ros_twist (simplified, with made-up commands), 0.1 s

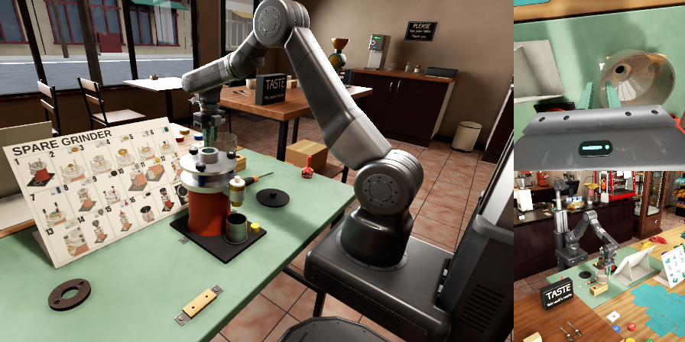R 696 -47 150, 0 0 -100, 1 -100 0, 22. Base. Camera -53 606 515, 56 -71 -43, -77 -64 5

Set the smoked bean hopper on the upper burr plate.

twist: {linear: {x: 0.000, y: 0.000, z: 0.000}, angular: {x: 0.00, y: 0.00, z: 0.00}}
gripper: {position: 0.000}
cmd_vel: {linear: {x: 0.000, y: 0.000}, angular: {z: 0.00}}
